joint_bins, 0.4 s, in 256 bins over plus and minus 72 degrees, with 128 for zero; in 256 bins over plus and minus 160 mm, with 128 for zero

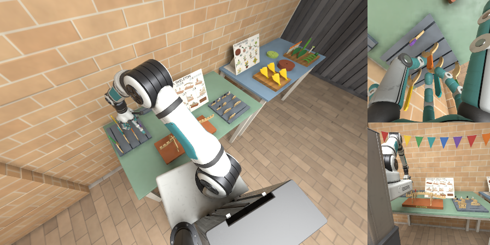R joints -27 42 90 0 47 -75, 586 274 183, 0 0 -100, -22 98 0, 24, tips 0 -20 147, 113 -37 129, 12 16 146, -12 16 146, -113 -37 129. Torso joints 759. Base. Camera 8 160 913, 51 -23 -83, -41 -91 0

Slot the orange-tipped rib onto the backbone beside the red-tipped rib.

127 130 126 128 129 129 39 128 128 128 128 128 128 128 128 128 128 128 128 128 128 128 128 128 128 128
